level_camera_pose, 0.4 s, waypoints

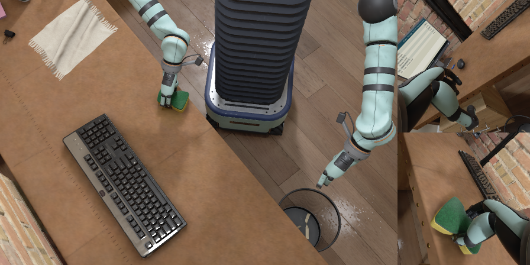R -138 1257 623, 0 100 -1, -39 -1 -92, 29, tips 12 21 104, 17 61 105, 3 63 105. L 298 1115 312, -7 100 -4, 64 7 76, 33, tips 12 -8 92, 13 -71 93, 5 -36 63. Camera 2020, -4 93 37, 100 4 0
R465814406500600499461499408029t500500500i500500500m500500500 L575779328493600496564507576033t500500500i500500500m500500500

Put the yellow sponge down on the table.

R466812406500600500461500408017t501503500i500497500m500496500
